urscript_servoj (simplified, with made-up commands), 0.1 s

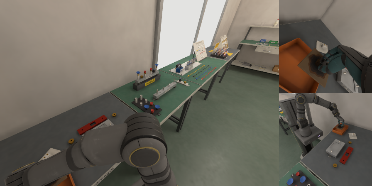R joints -1 11 60 114 -54 47 81, 348 326 103, 0 0 -100, 98 19 0, 15, tips 13 24 104, 19 51 105, 4 52 105. Torso joints 496. Base. Camera 13 112 625, 69 -44 -58, -54 -84 0
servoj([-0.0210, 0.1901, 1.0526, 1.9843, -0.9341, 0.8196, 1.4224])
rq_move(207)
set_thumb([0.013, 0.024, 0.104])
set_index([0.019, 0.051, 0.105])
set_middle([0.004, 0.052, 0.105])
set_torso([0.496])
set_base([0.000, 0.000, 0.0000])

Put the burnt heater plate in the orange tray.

servoj([-0.1838, 0.3193, 1.0194, 1.9389, -1.0792, 0.9124, 1.5960])
rq_move(254)
set_thumb([0.015, 0.040, 0.099])
set_index([0.018, 0.040, 0.101])
set_middle([0.004, 0.045, 0.103])
set_base([0.000, 0.000, -0.0001])
